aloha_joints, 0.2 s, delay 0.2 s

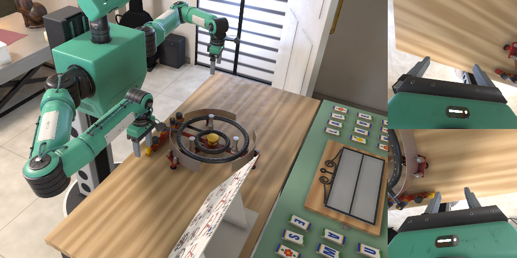R joints 88 54 -79 140 95 -97 86, 367 -198 147, 1 0 -100, 1 -100 0, 60. L joints 91 99 -79 133 -82 99 -135, 343 457 173, 0 0 -100, 18 -98 0, 110. Torso joints 557. Base. Camera 968 -974 1006, -36 70 -62, 88 48 3
[1.588, 1.721, -1.372, 2.315, -1.425, 1.728, -2.350, 1.00, 1.532, 0.948, -1.385, 2.451, 1.666, -1.688, 1.499, 0.54, 0.557, 0.000, 0.000, 0.000]

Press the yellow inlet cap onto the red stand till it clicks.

[1.588, 1.720, -1.373, 2.315, -1.426, 1.728, -2.349, 1.00, 1.520, 1.089, -1.366, 2.388, 1.661, -1.707, 1.303, 0.54, 0.557, 0.000, 0.000, 0.000]
